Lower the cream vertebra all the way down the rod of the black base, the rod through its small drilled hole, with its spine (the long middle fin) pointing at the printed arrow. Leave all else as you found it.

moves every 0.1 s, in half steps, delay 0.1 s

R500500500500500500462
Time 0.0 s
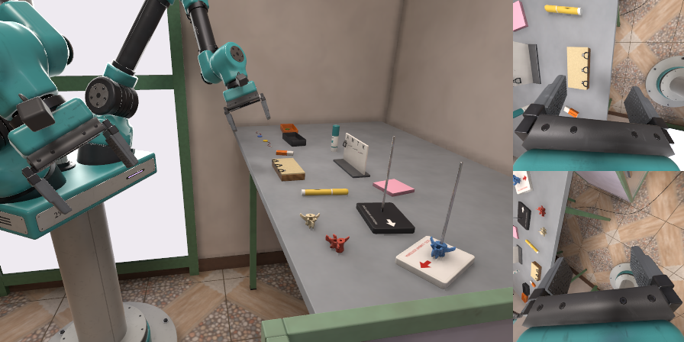C522 R445550357553585497436537432094 L496559486533587465406534496094

R509502505501498502500
R520506513500496504500
R539512528498492507500
R560520543496486510500
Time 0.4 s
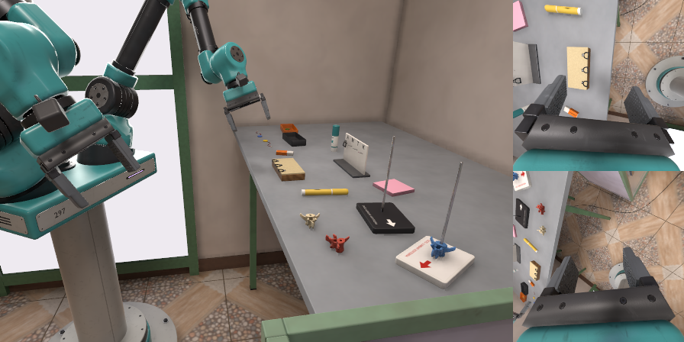C522 R450552360550587498437535430064 L496559486533587465406534496094

R575524554494484511500
R580524556492484512500
R582524556490486513500
R583526558487486511500
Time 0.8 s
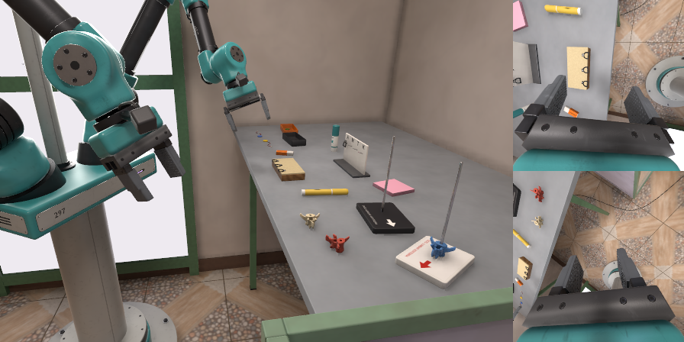C522 R469558373540592498444522420056 L496559486533587465406534496094

R582524556484488508500
R584524555481490507500
R582526554481492505500
R583526553479494502500
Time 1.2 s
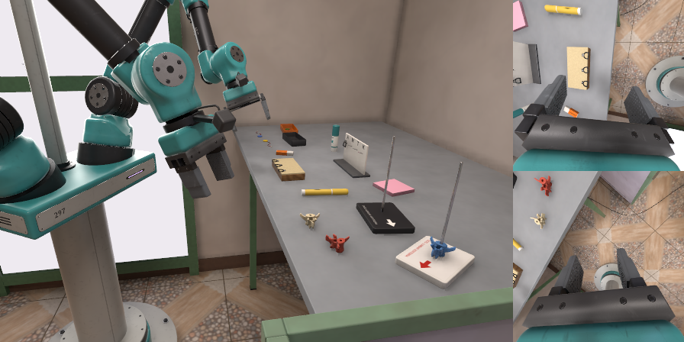C522 R486563384536593489449509414056 L496559486533587465406534495094

R584524550477496496500
R588526553476498492500
R585526552475498486500
R582524549474498482500
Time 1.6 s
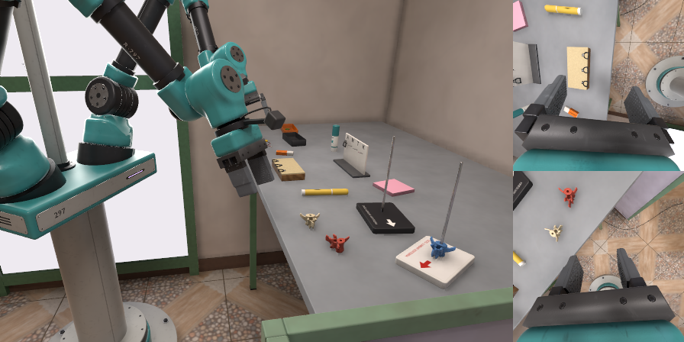C522 R505569396540587473451495413056 L496559486533587465406534495094

R575522543476500477500
R570522541480500471500
R561518534483500468500
R549514526488498470500
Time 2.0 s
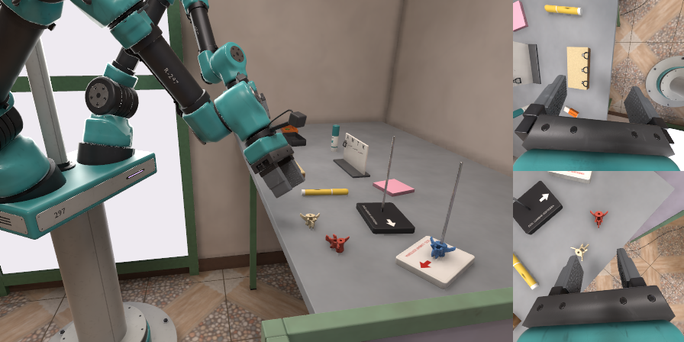C522 R520573405556572459449491414056 L496559486533587465406534495094

R537512518493498472500
R524510512497498475500
R516506509499498481500
R513504506499498486500
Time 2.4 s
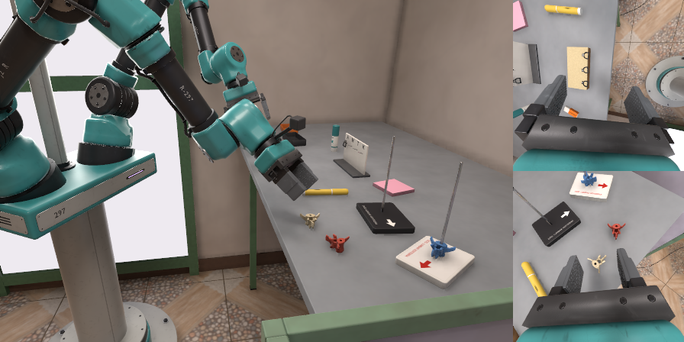C522 R526575408568560458450497414056 L496559486533587465406534496094

R508504503500498489500
R505502502502498493500
R504500500500498496500
hold
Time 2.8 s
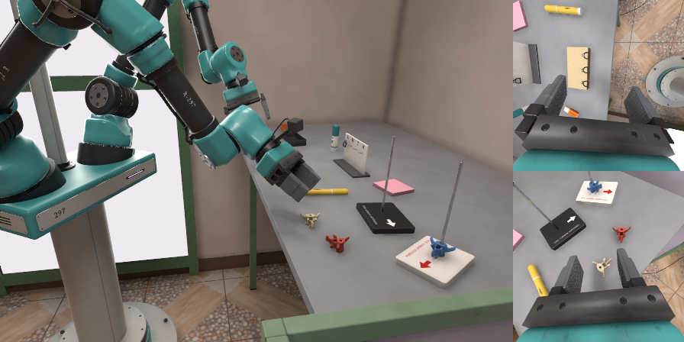C522 R528576409572556459451500413056 L496559486533587465406534496094

R500500500499500498500
hold
hold
R500502500500500500489
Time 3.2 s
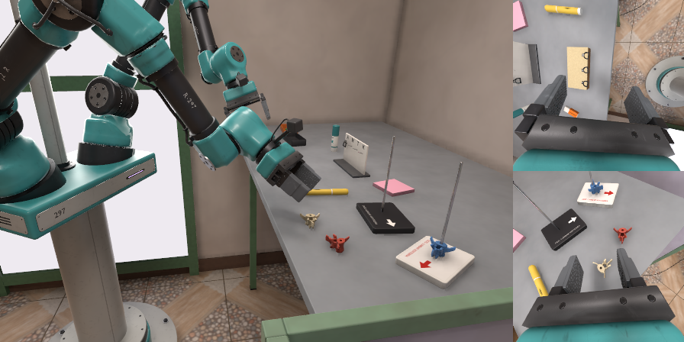C522 R528576409573555459451500413056 L496559486533587465406534496094

R501510497
R502522495500498500500
R503538492
R503552492
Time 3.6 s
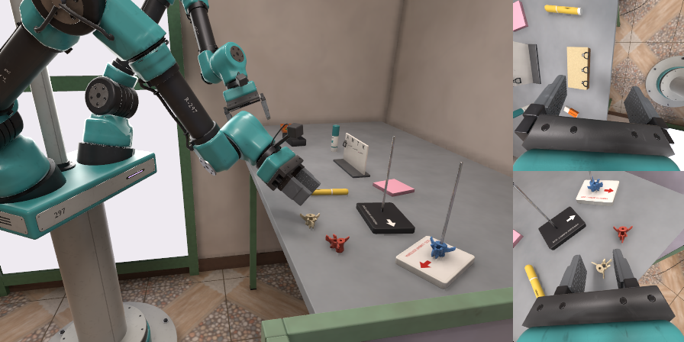C522 R528581408573555459451500413045 L496559486533587465406534496094

R502552495
R501542497
R501530497
R499522498
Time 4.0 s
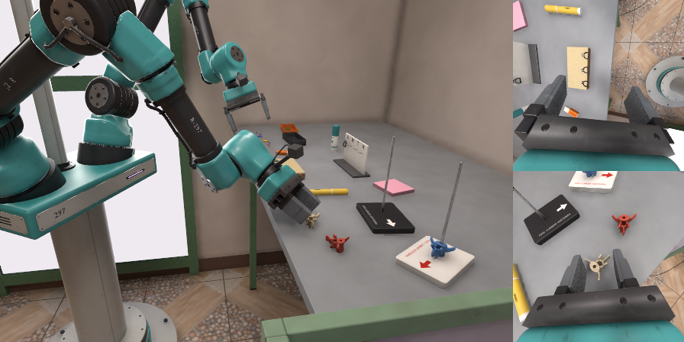C522 R529590407573555459451500413045 L496559486533587465406534496094

R500514500500498500500
R501508502
R500506500
hold
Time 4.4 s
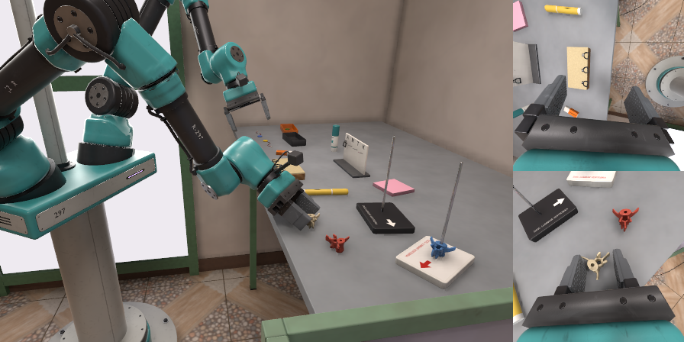C522 R529592407573555460452500412045 L496559486533587465406534496094

hold
hold
R500500500500500500460
R500500500500500500460
R500500500500500500460
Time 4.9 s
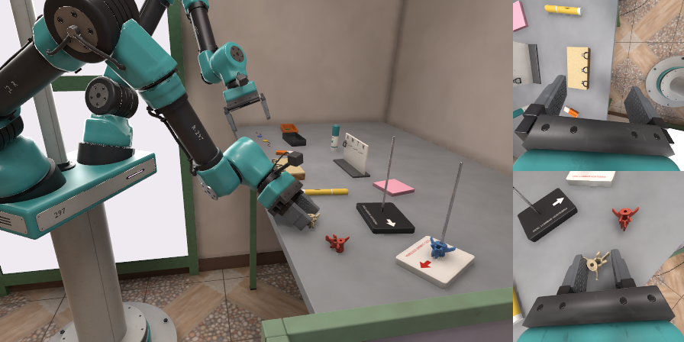C522 R529592407573555460452500412031 L496559486533587465406534496094

hold
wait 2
R500498500
R500492500498500501500
R502474499496502501500
